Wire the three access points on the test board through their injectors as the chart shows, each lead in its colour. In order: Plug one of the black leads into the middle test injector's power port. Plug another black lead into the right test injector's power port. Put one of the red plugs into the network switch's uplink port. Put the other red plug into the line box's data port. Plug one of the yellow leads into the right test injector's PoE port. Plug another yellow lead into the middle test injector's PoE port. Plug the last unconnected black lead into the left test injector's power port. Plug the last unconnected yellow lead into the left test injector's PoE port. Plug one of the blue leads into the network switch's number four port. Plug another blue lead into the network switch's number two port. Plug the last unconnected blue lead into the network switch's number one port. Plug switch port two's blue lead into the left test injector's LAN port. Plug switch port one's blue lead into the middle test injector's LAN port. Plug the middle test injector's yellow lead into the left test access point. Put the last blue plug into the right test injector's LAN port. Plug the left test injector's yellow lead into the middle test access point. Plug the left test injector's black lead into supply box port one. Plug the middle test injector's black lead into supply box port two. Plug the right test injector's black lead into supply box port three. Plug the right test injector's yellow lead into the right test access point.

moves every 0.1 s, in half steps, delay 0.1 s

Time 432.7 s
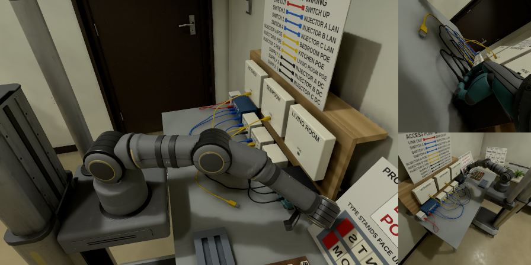C535 R560666386504594535468468589000t520532590i516548592m506538553e505589360

R496500500500500500500
hold
hold
hold
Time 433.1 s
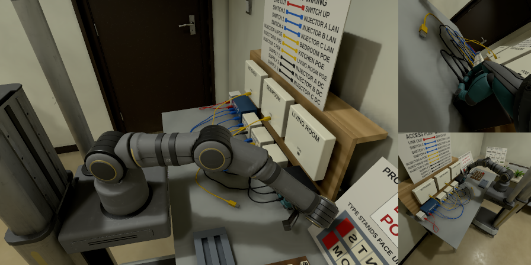C535 R559666386505594535469469590000t518531590i516548592m506538553e505587360

R496500500
hold
R496498500
R496498500t502522483i506477481
hold
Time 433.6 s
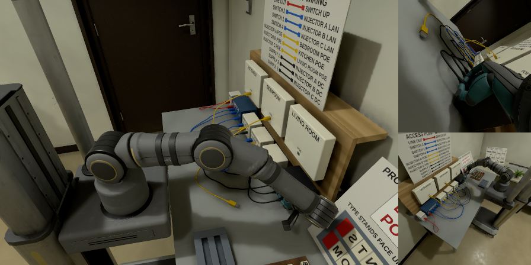C535 R559666386505594534469469590000t517531590i516548592m506538553e504586360

hold
R498498499
hold
hold
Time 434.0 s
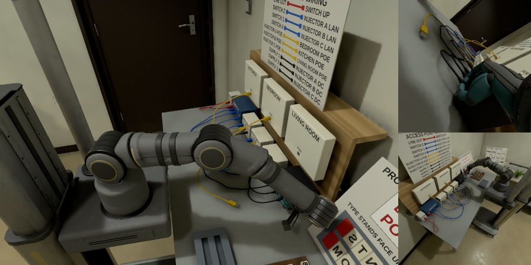C535 R559666386505594535468469590000t518531590i515548592m506538553e504586360

hold
R500498500
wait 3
Rt501521484i505478483
Rt500511493i502488493
Rt500499500i500499500
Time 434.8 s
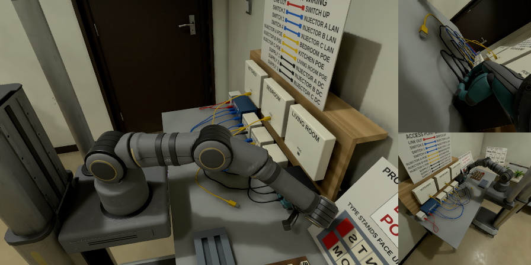C535 R559666386505594535468469590000t518531590i515548592m506538553e504587360

R498500499i500501500
R498500499t499499500i498502500
Rt499499499i499502499
Rt500497499i499503499
Rt500497500
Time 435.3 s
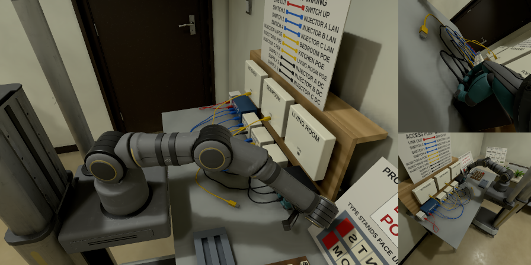C535 R559666386505594535468469590003t518528590i515550592m506538553e504586360

hold
Rt499500501m500499504
Rt498500500m500498506
Rt497501500m500499506
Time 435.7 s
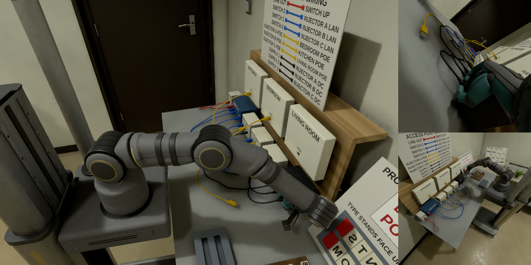C535 R559666386505594535468469590007t517526590i515553592m506537555e504587360

Rm500500505
Rm500501504
hold
R498496499
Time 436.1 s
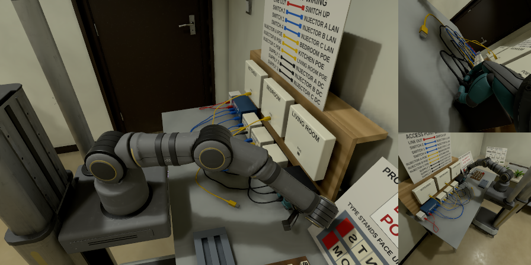C535 R559666386505594535468469590006t515527590i515553592m506537561e504587360

R497492498
R490480497
R483468497
R469450494
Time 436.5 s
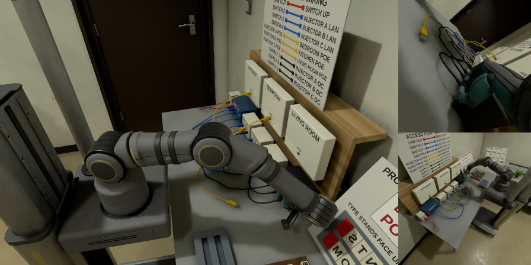C535 R558664385505594535468469590006t515527590i515553592m506537562e504585360

R450438490
R439430486
R433432485
R443444486
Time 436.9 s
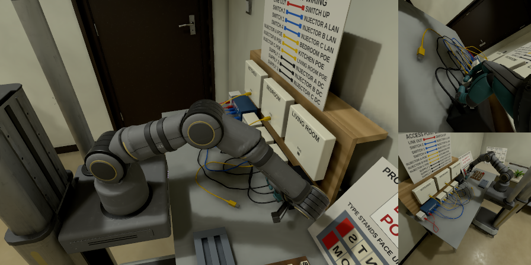C535 R549653384505594535469469590006t515527590i515553592m506537562e500570361

R459462491
R478480494
hold
hold
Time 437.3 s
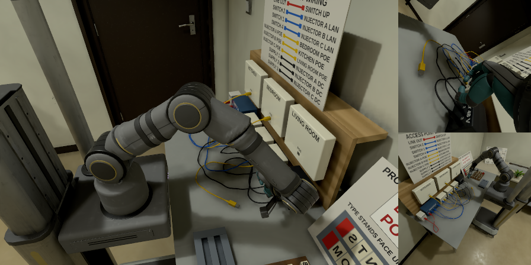C535 R542647382505594535468469590006t515527590i515553592m506537562e494560361

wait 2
R500498500t500499501i500501502m500500501
Rt500493508i499509510m499501512
Rt500480514i500522514m498512530
Rt499470512i502531509m499537539
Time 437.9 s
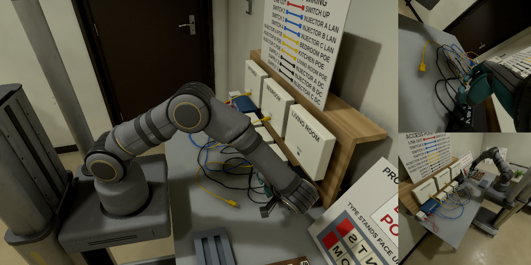C535 R542647382505594535468469590009t515525592i514556596m505536565e494560361

Rt499471505i505525502m500546530
Rt498481500i505512500m502541514
Ri504506499m502523502
Rt499496499m501510500
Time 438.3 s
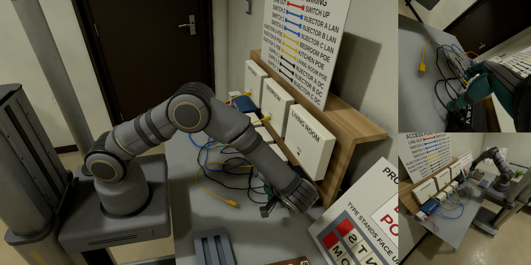C535 R542647382505594535468469590077t514493604i518587605m505579605e494560361

hold
hold
R498500499t500502501i500499501
R496500495498504499500t500511501i500491501m500494500
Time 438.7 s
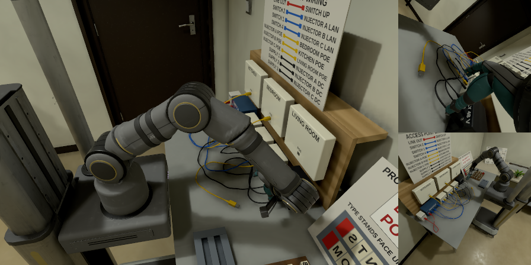C535 R542647382505594535468469590081t513490603i520589604m506589605e494560361

R492500489496510500500t500516501i500486501m500488500
R483500477491524500500t500511501m500488500
R476500466487538499500t500508501i500490500m500488500
R465500455483550497500t500503499i500489500m500488500
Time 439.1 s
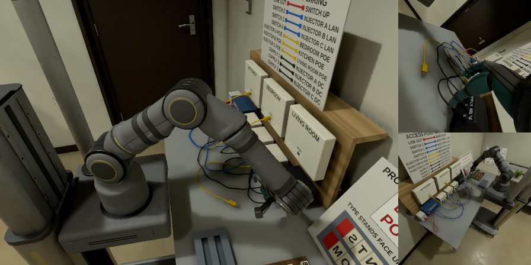C535 R540647380508595531477472593061t512503607i520576605m506578605e493557361

R461502451480556498500t500501498i500488500m500488500
R459504447480558498500t500505499i500489500m500488500
R459506447479558500500t500509500i500495500m500489500
R460510448479558500500t500510500i500494500m500494500
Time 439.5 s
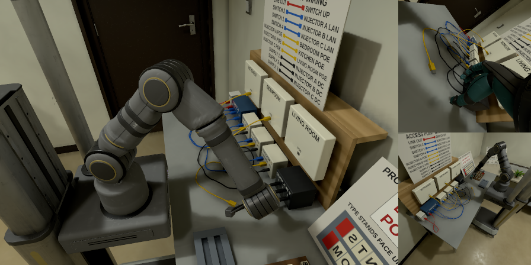C535 R533648370517597515510483598043t513508605i520562606m506563606e483547361

R463516452478558499500t500510500m500496500
R466520458480556498500t500500499i500498500
R470522463482550499500t501511498i500493498m500493498
R479518472487536499500t500502500i500499500m500499500
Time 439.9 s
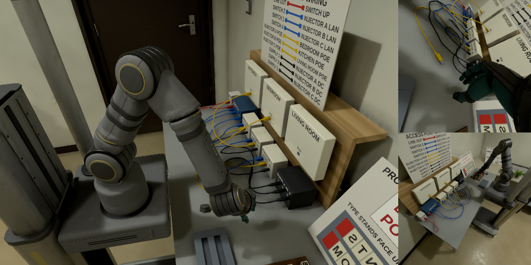C535 R527651361520598495545495589030t513516605i520558606m506558605e474540361

R486512480490522501500t500504500
Rt500508498i500497499m500497499
Rt500502500i500501500m500501500
hold
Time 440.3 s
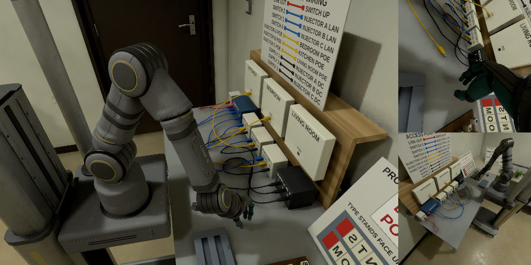C535 R524653358518597487557500582018t513524603i520554605m506555605e471538362

R502500501500500500500
hold
hold
B500501500
R501500498 B500509502
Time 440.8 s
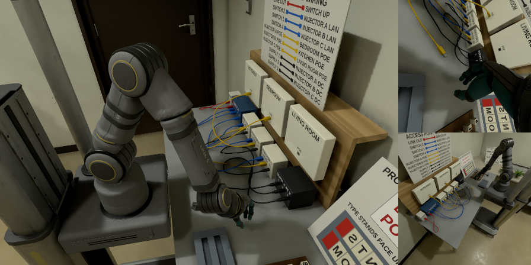C535 R524653358518597487557500582022t513522604i520557605m506557605e471538362

B499524504
B499540506
B499550508
B499554509
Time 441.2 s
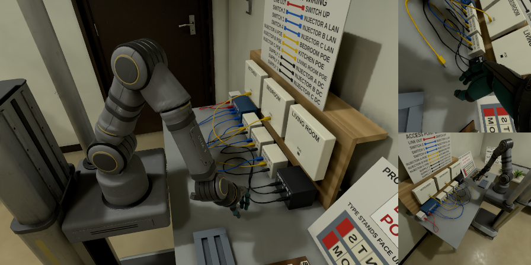C535 R522653370519598488556500583022t513522604i520557605m506557605e470538371

B498552509
B499543507
B499528505
B500512502
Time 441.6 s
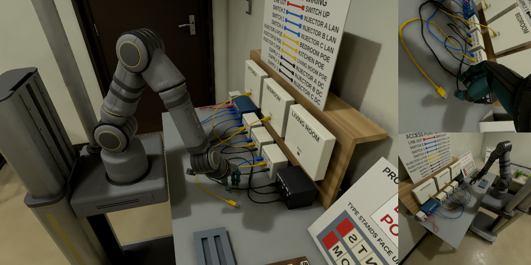C535 R518653392519597488554500584022t513522604i520557605m506557605e466538392

hold
hold
hold
hold
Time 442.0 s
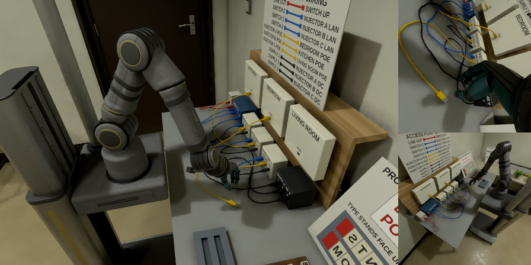C535 R518653393519597488554500584022t513522604i520557605m506557605e465538395

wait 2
R500504496
R499510490500502500500
R498524483
R497536477500504500500
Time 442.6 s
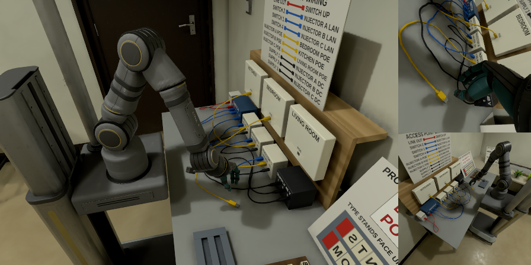C535 R518654392519597488554500584022t513522604i520557605m506557605e466539395

R497546480
R499552486
R498550495
R499544497
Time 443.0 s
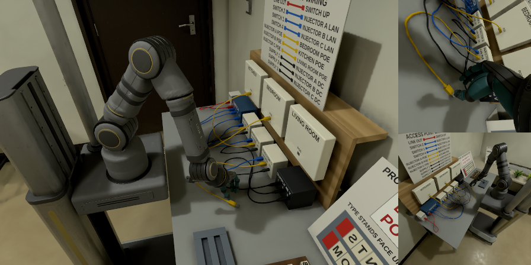C535 R518661389519598488555500583022t513522604i520557605m506557605e473543392

R500534500
R500528500
R500518500
R500512500
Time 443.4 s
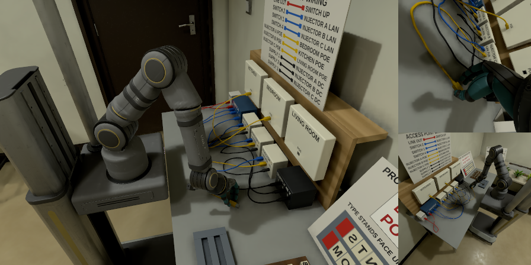C535 R517668389519597488555500583022t513522604i520557605m506557605e479549391

hold
hold
hold
Rt500504500i500496500m500495500
hold
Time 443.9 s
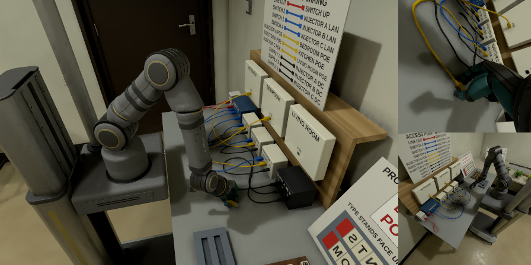C535 R517670389519597488555500583022t513522604i520557605m506557605e480550390

Rt500504500i500495500m500495500
Rt500504500i500495500m500495500
Ri500495500m500495500
Rt500499500i500495500m500499500
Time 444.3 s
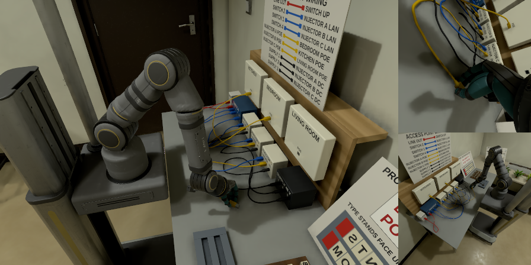C535 R517670389519597488555500583013t513526604i520552606m506551606e480550390

Rt500501499i500499499m500499499
Rt500506498i500498499m500497498
Rt501511497i499498498m499496498
Rt501510498i499497499
